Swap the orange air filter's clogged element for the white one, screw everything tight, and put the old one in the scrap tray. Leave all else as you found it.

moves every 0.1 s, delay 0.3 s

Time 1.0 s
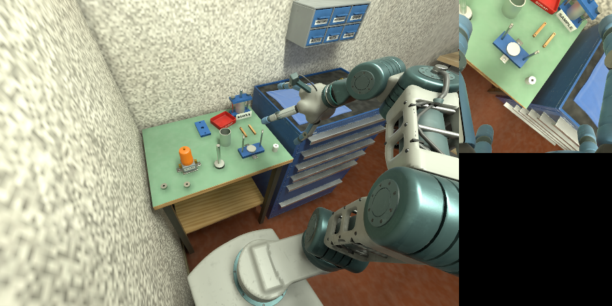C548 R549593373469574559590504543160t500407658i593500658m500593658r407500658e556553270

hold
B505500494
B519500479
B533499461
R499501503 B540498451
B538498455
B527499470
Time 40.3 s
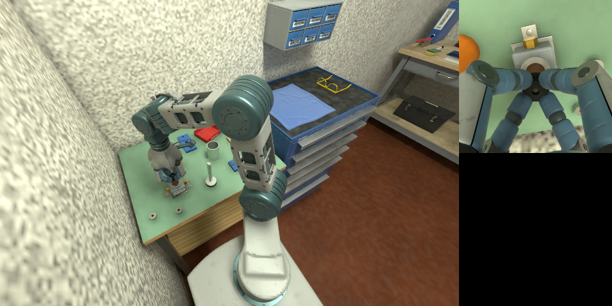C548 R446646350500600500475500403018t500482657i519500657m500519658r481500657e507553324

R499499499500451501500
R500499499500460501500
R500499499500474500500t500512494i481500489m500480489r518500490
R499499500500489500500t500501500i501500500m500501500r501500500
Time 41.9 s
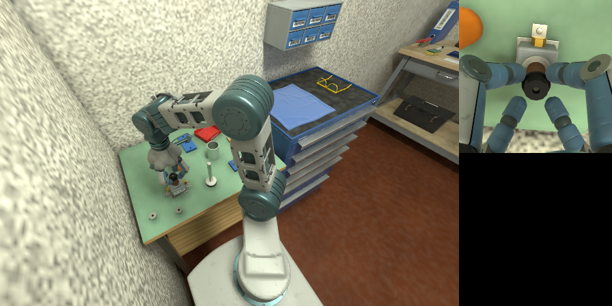C548 R446646350500600500469500405037t500472658i528500657m500528657r472500658e507553324

R499500500500552500500
R500500500499552500500
R500500500499551500500
R500500500500551500500
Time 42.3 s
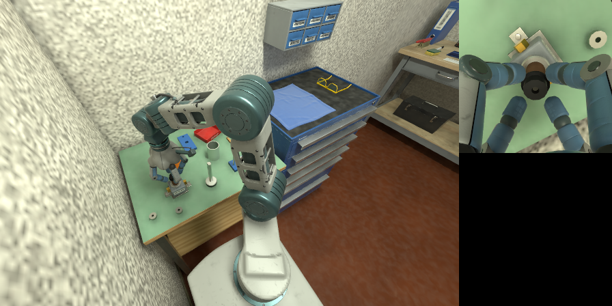C548 R446646350500600501412500453037t500472658i528500657m500528657r472500658e507553323

R500500500500552500500
R500500500500552500500
R500500500500551500500
R500500500500551500500
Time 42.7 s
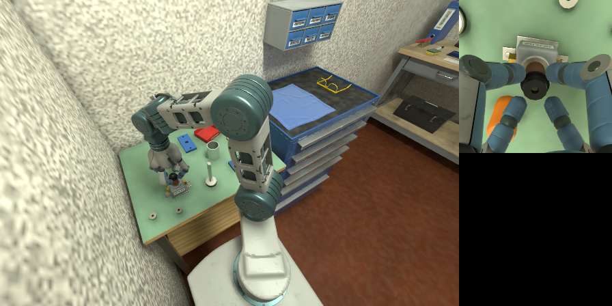C548 R446646350500600500404500528037t500472658i528500657m500528657r472500658e506553322

R501500500500551500500
R500500500500551500500e501500501
R500500500500552500500
R501500500500552500500
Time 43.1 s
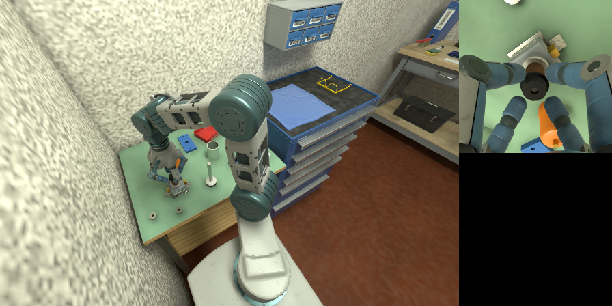C548 R446646350500600500449500586037t500472658i528500657m500528657r472500658e505552321

R500500500500551501500
R500500500500551501500
R500499500500547500500t500513500i488500500m500488500r513500500
R500499500500539500500
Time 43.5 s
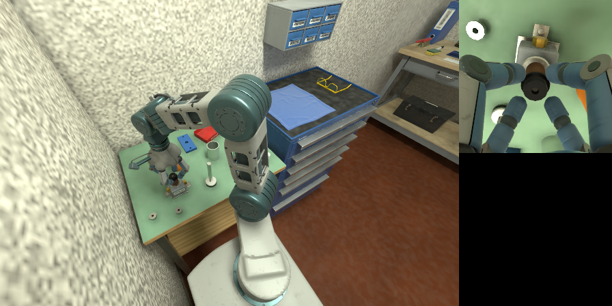C548 R446646350500600500523500597037t500472658i528500657m500528657r472500658e505552321

R500500500500526500500t500509500i488500500m500488500
R500500500500512500500t500506496i490500495m500490495r511500494
Rt500515490i479500487m500477486r523500485
R500501500t500519487i474500482m500472481r529500480
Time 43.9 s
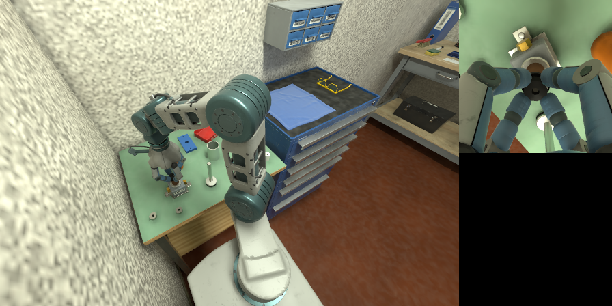C548 R446646350500600500572500569021t500481659i520500658m500521659r479500659e504552320

Rt500514492i480500488m500478487r523500487
Rt500515492i479500487m500477486r524500486
R500499500500498500500i478500487m500476486
R500499500500487500500
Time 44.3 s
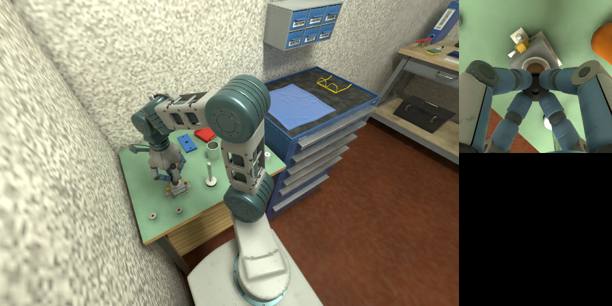C548 R446646350500600500574500567019t500482656i519500657m500519657r481500657e504552320

R500499500500474500500r525500485
R500499500500461500500t500517491i476500486m500474484r526500484
R500499500500452500500t500519489i473500483m500471481r530500481
R500499500500448500500t500521488i470500480m500468478r533500478
